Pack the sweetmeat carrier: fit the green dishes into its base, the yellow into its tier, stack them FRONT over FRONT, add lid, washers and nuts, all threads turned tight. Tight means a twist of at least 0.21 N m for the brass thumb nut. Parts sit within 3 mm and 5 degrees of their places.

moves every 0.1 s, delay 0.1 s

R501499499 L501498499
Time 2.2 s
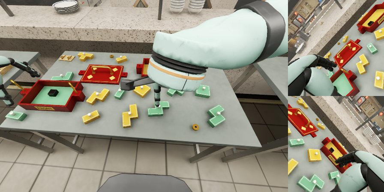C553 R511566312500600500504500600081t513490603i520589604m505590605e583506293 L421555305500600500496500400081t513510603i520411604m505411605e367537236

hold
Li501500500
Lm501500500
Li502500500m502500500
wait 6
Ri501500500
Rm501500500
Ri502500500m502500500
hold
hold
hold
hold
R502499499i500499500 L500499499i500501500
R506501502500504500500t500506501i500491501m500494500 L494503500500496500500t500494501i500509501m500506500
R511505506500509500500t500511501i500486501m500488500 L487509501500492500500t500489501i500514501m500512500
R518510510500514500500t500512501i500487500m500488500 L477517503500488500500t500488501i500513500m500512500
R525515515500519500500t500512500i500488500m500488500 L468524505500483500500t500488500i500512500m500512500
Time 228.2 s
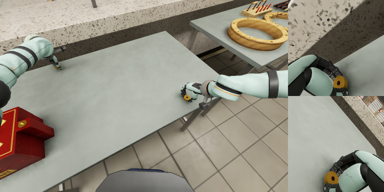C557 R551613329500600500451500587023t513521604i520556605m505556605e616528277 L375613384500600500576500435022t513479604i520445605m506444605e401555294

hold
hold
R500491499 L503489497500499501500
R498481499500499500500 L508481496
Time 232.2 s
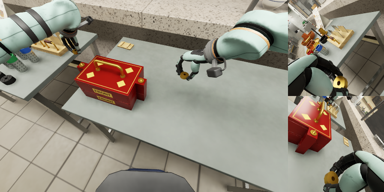C557 R538575329500600500440500580023t513521604i520556605m505556605e610505272 L420581375500600500588500452022t513480605i521445605m505444605e404538297

B500499545
B500499536
B500500527
B500500518
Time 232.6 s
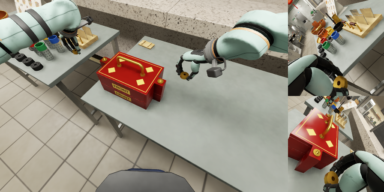C557 R538575329501600500440500580023t513521604i520556605m505556605e610505272 L420581375500600500588500452022t513480605i521445605m505444605e404538297

B500500509
hold
hold
hold
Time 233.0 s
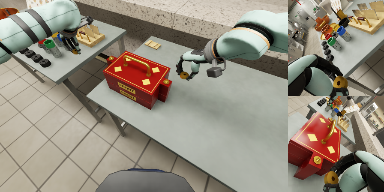C557 R538575329500600500440500580023t513521604i520556605m505556605e610505272 L420581375500600500588500452022t513480605i521445605m505444605e404538297

hold
hold
R493500499500498500500 L507493497500499500500
R484502500500496500500 L517488495500498500500t501491498i498505499m501505498
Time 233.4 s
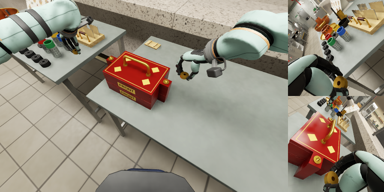C557 R537575329500600500440500580023t513521604i520556605m505556605e610505272 L420581375500600500588501453022t513480605i521445605m505444605e404538297

R476503501500494500500 L530486493500496500500
R471504502500493501500 L542487491500493500500
R475504501500494501500 L552491489500492500500
R482502500500496500500 L557495487499492500500
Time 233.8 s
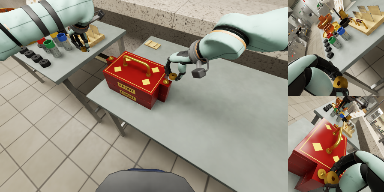C557 R526577330500600500432500574023t513521604i520556605m505556605e604506278 L435576372500600501592501460022t513480605i519446606m506445605e411534300

R491500499 L555499487499492500500e543487512
R497499498501499501500 L549502489500493500500e543485509
L536503491500495499500e534487505
L522502494500496499500e525492503
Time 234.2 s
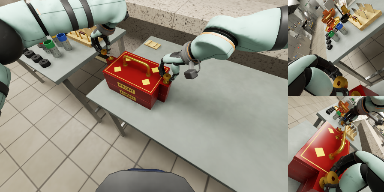C557 R522578330500600500430500572023t513521604i520556605m505556605e600506281 L458577368499600500595501470022t513480605i519446606m506445605e428527305

L510501497
hold
L499499498
R500498499
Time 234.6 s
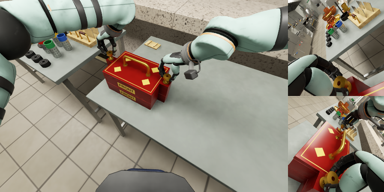C557 R522578330500600500430500572023t513521604i520556605m505556605e600506282 L462578367500600500596500473022t513480605i519446606m506445605e434525306

hold
hold
hold
L499498499
R498498499 L498499499
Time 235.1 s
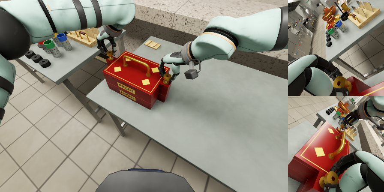C557 R523578330500600500430500572023t513521604i520556605m505556605e600506281 L462578367500600500596500473022t513480605i519446606m506445605e433525306

hold
hold
hold
R501501498 L500500498
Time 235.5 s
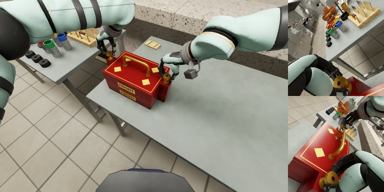C557 R522578330500600500430500572023t513521604i520556605m505556605e600506282 L462578367500600500596500473022t513480605i519446606m506445605e433525306

R501505498 L499503499
R500507498 L499505499
R500507499 L500505499
R500504499 L500503498
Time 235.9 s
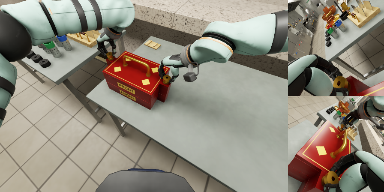C557 R523580330499600500430500572023t513521604i520556605m505556605e600507282 L461580367500600500596500473022t513480605i519446606m506445605e433526306

hold
hold
R500499498500503499500t501510498i499495499m500494499 L500498498500503500500t501488497
R500499498499510499500t501513497i499494498m499493498 L501498497500509500500t501485496i500506498m499506498
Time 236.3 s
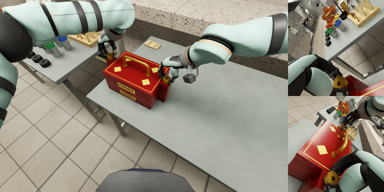C557 R523581330500600500431500572023t513521604i520556605m505557605e600508283 L461581367500600500596500472022t513480605i519446606m506445605e433527306

R499499498499528499500t501514497m499492498 L500499498500528500500t501485496
R499499498500547499500 L499499498500547499500i499508497
R499499499501555500500t501513497i499493499 L498499498500555499500i499507498m500507497
R499499499501557500500m500491497e452487515 L498499499500557500500t499486496i499508498
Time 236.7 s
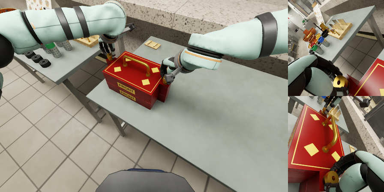C557 R523581330500600499475501597022t513522604i520557605m505557606e594505285 L462581367500600499570499428021t515479604i520445605m505444605e421530304

R499499499501558499500 L499498499500557500500m500507498
R499499500500558499500 L499498499500557499500
R500499500500557499500 L499499500501557499500
R500499499500557499500 L499499500501558499500
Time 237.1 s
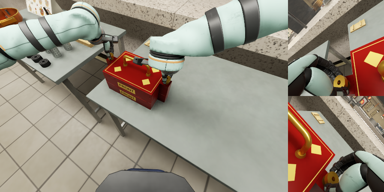C557 R523581330500600499559501581022t513521605i520555605m505556606e574500290 L462581367500600499490499400021t515479604i521445605m506444605e403538297

R500499499500557499500 L498498500500558499500
R501499499500557499500 L498498501500557500500
R501499499500557500500 L499499501500557500500
R500499499501557500500 L499499501500556499500t496486496
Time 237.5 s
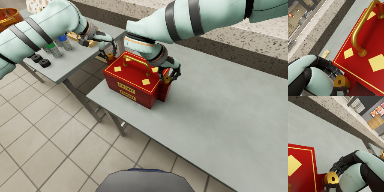C557 R523581331500600500600500507022t513521605i520555605m505556606e558504295 L462581367499600499417499444021t516479604i521444606m506445605e400546295

R501500499500557500500 L500498501500557499500
R501500499500551500500t501511497i499496498m500494498 L500498501500553499500t496490498i498507498m500505498
R500500499500529499500t500504499i500499499m500498499 L500499500500530499500t499497499i499503499m500502499
R500499500500502500500t500499500i500501500m500501500 L500499499500503500500t500501500i500501500m500500499
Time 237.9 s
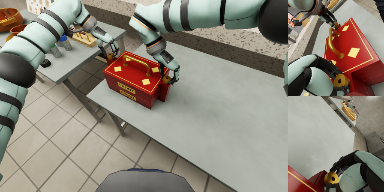C557 R523581330501600500575500434022t513521605i520556605m505556606e554513298 L462581367501600500402501518022t517478604i521443606m506444606e419548305

R499499499500473500500t500498500m500501500 L498498500500474501500t499502500i500499500m500499500
R499499499500452500500t500498500i500501500m500501500 L498498500500453501500t499502500i500499500m500498500
R499498499500444500500t500497500i500502500m500502500e506485494 L498498498500444501500t499503500i499499500m500498500
R500498499500443500500t500496500i500504500m500504500 L499498497500443500500t500504500i499498499m500496500
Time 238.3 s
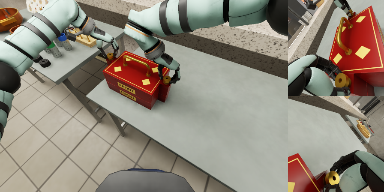C557 R523581330501600500597499476027t513519605i520558605m505559606e554509296 L462581367499600499404499473027t517480604i522440606m506442606e410549300

R501499499500443501500t500497500i500504500m500504499 L501499497501443499500t500502500i499498499
R501499498500444501500t500499500i500502500m501502499 L502499498501443499500
R501498498500445500500 L502498498500443499500t499500500i500498500
R501498498500444500500m500499500 L502498498500443500500t498500500i500499500
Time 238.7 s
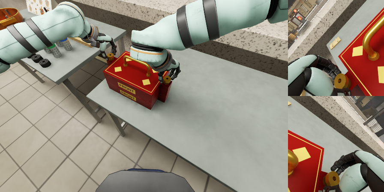C557 R523581331501600500580500560033t513516605i520562605m505563605e563502293 L461581367500600499459499409032t517483604i520438605m506438606e399542294

R501499498499444501500m500499500 L502498499501443500500t497500500i499500500
R501499498499445501500 L502498499501443500500i500501500
R501499499500444501500 L502498499500443501500t498500500i500501500m499500500
R502499499500444501500 L501498498499443501500
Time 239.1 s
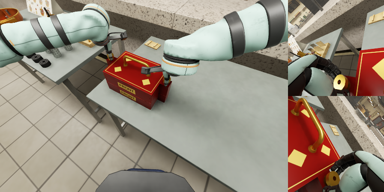C557 R522581330501600499506500600033t513516605i520562605m505562605e581501289 L462582367501600500543499410032t514483604i520438605m506438606e408535299

R503499499499446501500 L501497498499444501500
R502499499499449501500t500503500i500498500m500498500 L501497498500448501500t499498500i500502500m500503500
R501498500500470501500t500506500i500495500m500495500 L501497498500469501500t500495500i500505500m500506500
R500497501500497501500m500499500 L500497499500495501500
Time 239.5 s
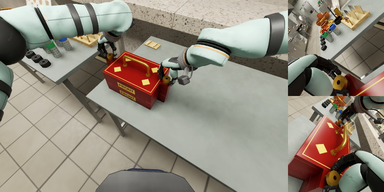C557 R522582329501600500434501575031t513518605i520561605m505561605e597506283 L462581367500600500594500467030t513482604i520439605m505440606e429528306

R498499499499525500500t500505500i499500500m500501500 L498498498500523500500t500496500i500505500m500501500
R498499499500546500500t500505500i499501500 L498499498499546500500t500501500i500505500
R498498500501555500500t500501500i499499500m500499500 L498499498500555500500t500499500i500501500m500502499
R498498501501558500500t501505498i500496499m500496499e452488516 L498499499500557499500t500493498i499502499m500505498
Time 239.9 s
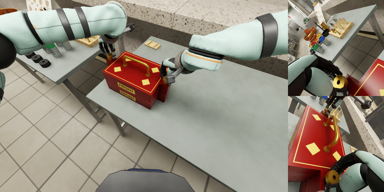C557 R523582330500600499483501599026t512522605i520560605m505561605e590503286 L462581367500600500563500423025t514481605i521443606m505442606e416533303

R499498501501558500500t502511497i500493499m500494498 L499499500500557499500t500487497i499505498m500507498
R500499501501558499500t502514496i499493499m500493498 L499498500500557499500t500486497i499507498m500507498
R501499501500558499500i499494499 L500498500500557500500t500487497
R501498500500558499500 L500498500501558500500i499507498
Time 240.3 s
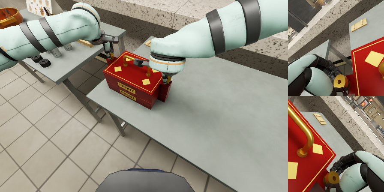C557 R523581330500600500556500583023t511522604i520557605m505558605e574500290 L462581367500600499492499400022t514478604i520443605m505445605e404539297

R501498500500558499500t503514496 L500498500500558499500
R502499499500558500500 L500498501500557499500i499508498
R502499499500557500500 L500498501500557499500
R502499499500557499500 L501498500500557499500
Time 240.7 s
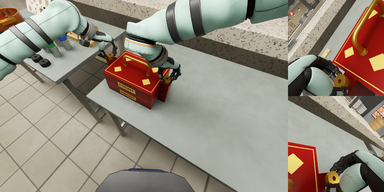C557 R523581331500600500600500499022t512523604i520557605m506558605e556506295 L462581367499600500413499451021t515477604i521442605m505445605e403548297

R502499499500558500500 L501498500500557499500
R502499499500555500500t501511497i499496499m500496499 L501498499500554499500t498491497i499508498m500504498
R501498498500533500500t501504499i500498499m500498499 L502498498500533499500t499497499i499504499m500502499
R501498498500505500500t500499500i500501500m500501500 L501498498500506500500t500501500i500501500m500500499
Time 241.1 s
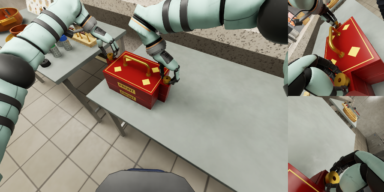C557 R523581330501600500574499433023t511522604i520557605m506559605e554513298 L462581367501600500402501520022t516477604i521441606m505445605e421547305

R500498498500477500500t501499500i500501500m500501500 L499498498500477501500t500501500i500499500m500499500
R499499498500455500500t501499500i500502500m500502500 L499498498500454501500t500502500i500498500m500498500
R499498498500445500500t500498500i500503500m500503500 L499498497500445500500t500503500i500498500m500497500
R500498498500443500500t500497500i500503500m500503500 L500498497500443499500t500504500i500497500m500496500
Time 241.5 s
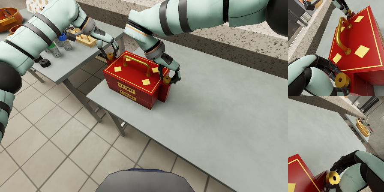C557 R523581330501600500597499474027t512520604i520559605m506560605e554509296 L462581367498600500403498475026t515479604i521439606m505442605e411549300

R501499498499444501500e520487494 L501498497500442499500
R501499499499444501500t500498500i500501500m499500500 L502499497500443499500m500498500
R501498499500444501500m500499500 L502499498500444499500t499501500i499501499
R501499498500445500500 L502498499500443499500t498500500m500499500
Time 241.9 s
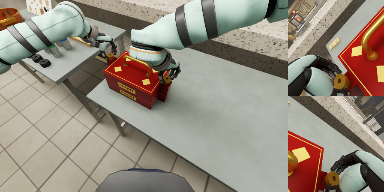C557 R523581331500600499581500558031t512518604i520561605m505562605e562502293 L461582367499600499457499410032t515483604i521437606m505439605e399543294

R501499498500444500500 L502498499501442500500t498500500i499501500
R501498498500444501500t501499500 L501498499501443501500
R501498498499444501500 L501498499500443501500e544481520
R502499499499444501500 L502498498499442501500
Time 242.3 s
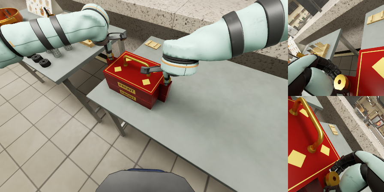C557 R522581330501600500508500600032t512517604i520561605m506562605e580500289 L462582367501600500541499409032t513483604i520438605m505439605e408536299

R502499499499445501500 L502497498500443501500
R502499499499448501500 L502497499500447501500
R501498500500466502500 L501497498500465501500
R500498501500488502500 L500497498500486500500
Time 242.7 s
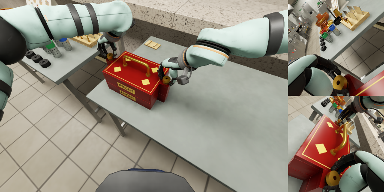C557 R522582329501600500434501575032t513517604i520561605m506562605e597505283 L462581367500600500594500466032t513483604i520438605m505438605e429528306

R498498500500498500500
hold
Rt500502500i500499500m500498500 Lt499499500i500502500m500501500
R500499499500503501500t500505500i500495500m500495500 L500499498500502500500t499496500i500506500m500504500
